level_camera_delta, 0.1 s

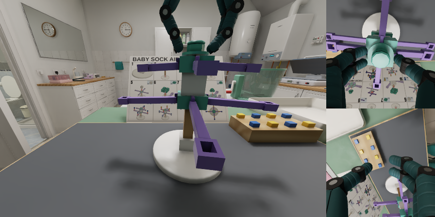R 383 -101 233, 1 100 0, -29 0 -96, 27, tips 0 -23 145, 12 22 147, -12 22 146. L 59 -43 224, 1 100 -1, -100 1 10, 44, tips 0 31 145, 12 -30 147, -12 -30 147. Base. Head 0 20. Camera 211, 0 34 94, 100 0 0

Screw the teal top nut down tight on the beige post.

R500500500500500500499t500500500i500500500m500500500 L500500500500500500494t500496501i500506500m500505500 B500500500
